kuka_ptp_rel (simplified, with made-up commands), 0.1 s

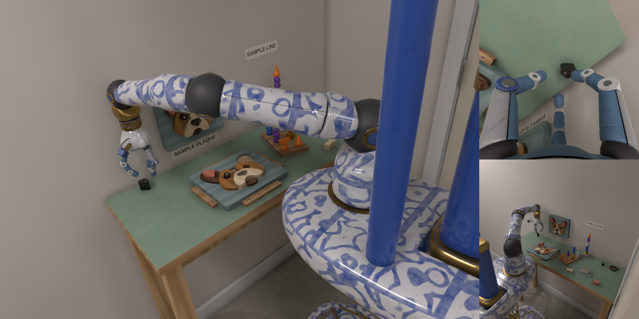R joints -42 72 -55 45 52 79 -4, 648 253 76, 2 -1 -100, 99 17 2, 45, tips 0 -31 147, 27 15 147, -26 15 146. Torso joints 580. Base. Camera -245 599 622, 66 -54 -52, -68 -72 -12

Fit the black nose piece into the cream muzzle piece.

PTP_REL {A1 1.31, A2 1.31, A3 0.21, A4 -3.54, A5 0.09, A6 0.95, A7 1.92}
GRIP(45.7)
